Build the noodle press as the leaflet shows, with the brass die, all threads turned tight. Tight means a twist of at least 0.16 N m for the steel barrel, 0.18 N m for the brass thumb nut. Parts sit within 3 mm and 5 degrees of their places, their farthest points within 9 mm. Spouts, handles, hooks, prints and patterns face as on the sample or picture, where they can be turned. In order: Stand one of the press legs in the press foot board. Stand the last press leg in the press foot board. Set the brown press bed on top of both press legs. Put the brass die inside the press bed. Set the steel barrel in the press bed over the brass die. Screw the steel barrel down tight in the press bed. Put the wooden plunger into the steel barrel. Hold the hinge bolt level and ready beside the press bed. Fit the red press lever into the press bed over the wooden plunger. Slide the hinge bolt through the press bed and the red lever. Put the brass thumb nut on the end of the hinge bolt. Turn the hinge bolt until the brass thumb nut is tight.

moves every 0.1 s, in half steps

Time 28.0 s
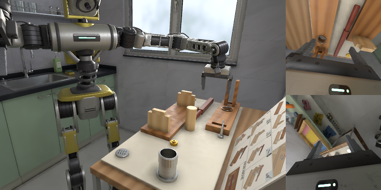C518 R417524355516590460455542578076e341499388 L595569470513597521416500554110e553513522

hold
hold
hold
L510512499
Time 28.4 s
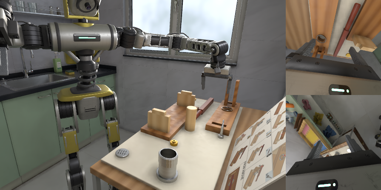C518 R417524355516590460454542578076e342499388 L596570471513597520416500554110e553513523

L524526500
L542548499
L558566496
L566578497
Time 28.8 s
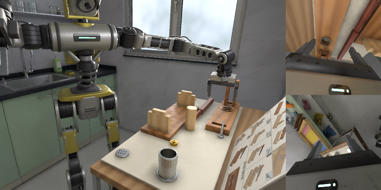C518 R417524355516590460454542578076e342499388 L606581470513597520416500554110e554517516

L562580499
L542562501
L520540504
L508520505
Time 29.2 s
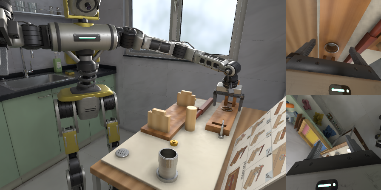C518 R417524355516590460454542578076e342499388 L613593471513597521416500554110e554523507

hold
hold
hold
L502508502
L504518504498498500500
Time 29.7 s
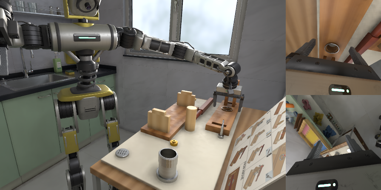C518 R417524355516590460454542578076e342499388 L614594471513597520416500554110e554524506

L506528506
L506534506
L504534506
L504530506
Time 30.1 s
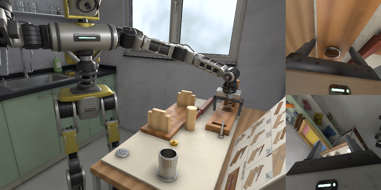C518 R417524355516590460454542578076e342499388 L615601473513597520416500554110e553527504

L504520504
L502510502
hold
hold
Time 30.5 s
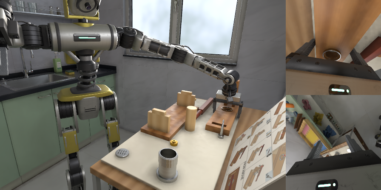C518 R417524355516590460454542578076e342499388 L615604473513597520416500554110e553528503

L500498500500500500460
L500498500500500500460
L500500500500500500460
L500500500500500500490
L500500500500500500490
L500500500500500500490
hold
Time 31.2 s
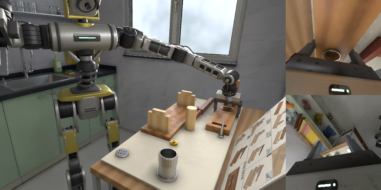C518 R417524355516590460454542578076e342499388 L615604473513597520416500554100e553528503

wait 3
L500490500
L500480500
L500458500
L500438500
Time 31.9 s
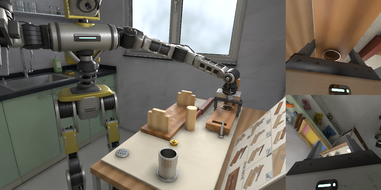C518 R418524355515591460454542578076e342499388 L615600473513597520416500554100e553526505

L500418498498504500500
L500410498498506500500
L500402500500508500500
L496400498500510502500
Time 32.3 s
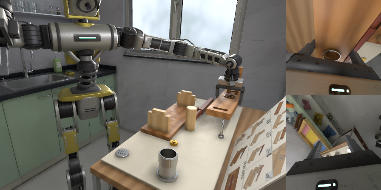C518 R418524355515590460454542578076e342499388 L615582473513597519418500557100e554519511

L489404491500512502500
L479414484500512500500
L468430475500512500500
L453448464498512500500
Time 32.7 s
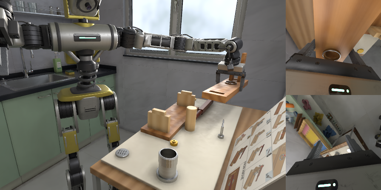C518 R418524355515590460454542578076e342499388 L611565470515597518424500565100e555514514

L437468453498514500500
L426480446500514502500
L418490442500512502500
L414494439500512502500
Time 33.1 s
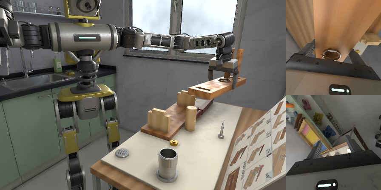C518 R418524355515591460454542578076e342499388 L596560459516597516430500572100e554514515

L413496437500514502500
L413496435500514502500e504502470
L413496437500512500500e503508466
L415494437498512500500e501514458
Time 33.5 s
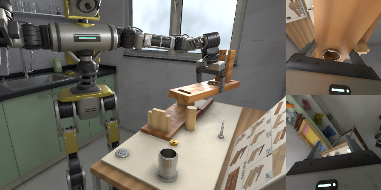C518 R418524355515591460454542578076e342499388 L577560446518597515437500578100e555516509

L413496437498514502500e500516450
L415496435500514502500e500510444
L415496435500514500500e499502438
L413494437500514500500e497490436
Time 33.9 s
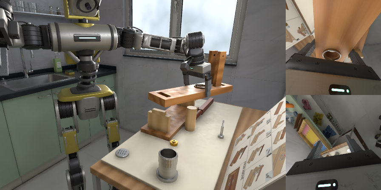C518 R418525355515591460454542578076e342499388 L559561432519597512445500584100e555518496

L412494439500514500500e495478435
L414494439500512500500e491472431
L415494437500512502500e486474427
L415494437500514500500e478484422
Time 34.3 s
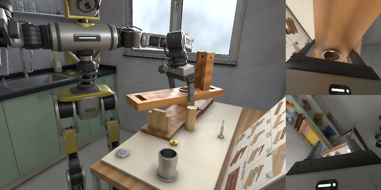C518 R418524355515590460454542578076e342499388 L540561419520597511453500588100e553513481

L415494437500514500500e474482424
L414494439500512500500e468478423
L414494439500512500500e460488423
L414494439500514500500e454494424
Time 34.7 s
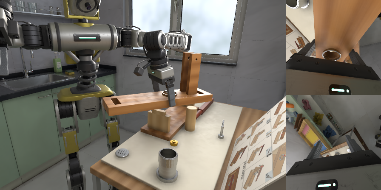C518 R418524355515590460454542578076e342499388 L521560405521597509462500592100e545510463

L418496442500514500500e451484430
L424494444500512500500e449474434
L443492457498508500500e460482453
L464494475498504500500e472494472
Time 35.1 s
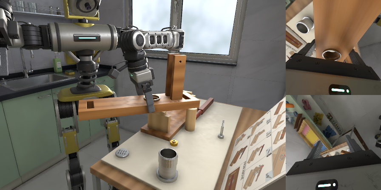C518 R417525355516591460454542578076e342499388 L505561394522597508470499595100e534507449

L485494489500502500500e487498487
Le496498496
hold
hold
hold
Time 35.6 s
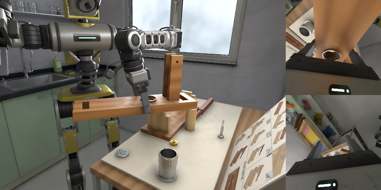C518 R418524355516591460454542578076e342499388 L503561392522597507471499596100e532507447

B500500501
B500500506
B500500517
B500500529
